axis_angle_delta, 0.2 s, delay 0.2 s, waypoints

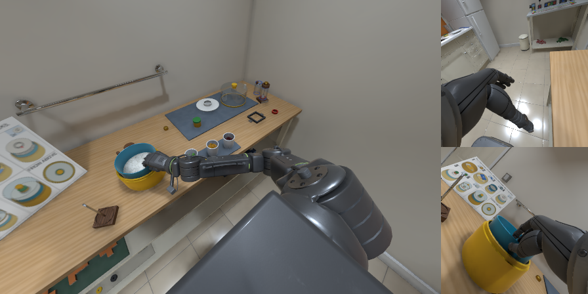R 533 -46 103, 54 28 -79, 68 41 61, 1, tips 13 38 102, 16 54 105, 0 49 105, -11 53 102, -23 46 91. L 340 361 152, 36 20 -91, 59 -81 5, 81, tips 13 10 103, 18 -89 104, 3 -90 105, -11 -90 102, -24 -88 86. Base. Head -40 49. Camera 113 -50 590, 50 -43 -75, -64 -77 0

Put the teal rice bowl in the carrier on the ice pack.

right position: 0.0 -0.1 0.3; rotation: 0.33 -0.94 -0.08 0.2; gripper: 1.0; thumb: -0.1 -0.5 0.0; index: 0.0 0.4 -0.1; middle: -0.1 0.4 -0.1; ring: 0.0 0.5 0.0; little: 0.0 0.7 0.1
left position: 0.1 0.0 0.1; rotation: -1.00 -0.02 0.00 0.4; thumb: 0.0 0.0 0.0
base: 0.0 0.0 0.0
